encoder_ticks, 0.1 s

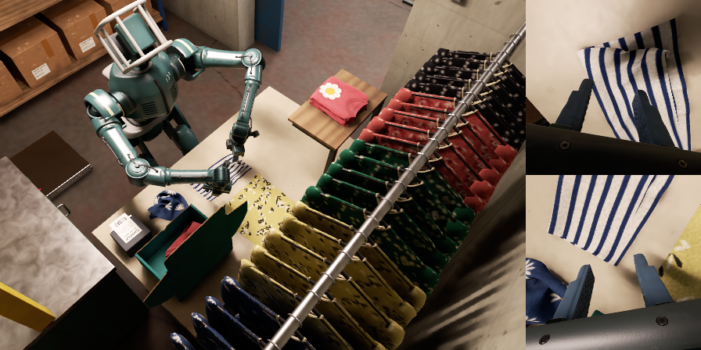R joints 85 16 -93 63 103 -96 -79, 501 -82 76, -33 4 -94, 76 60 -25, 46. L joints 105 27 -119 96 114 -71 112, 430 111 76, -20 -4 -98, 80 -58 -14, 46. Torso joints 354. Base. Camera 1176 -590 1501, -34 42 -84, 75 66 3
3017,2228,994,2760,3225,955,1145,46,3244,2360,689,3137,3349,1242,3325,46,354,0,0,2048

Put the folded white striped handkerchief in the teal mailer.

3014,2220,998,2776,3202,973,1085,46,3248,2364,689,3186,3304,1269,3294,46,354,0,0,2048
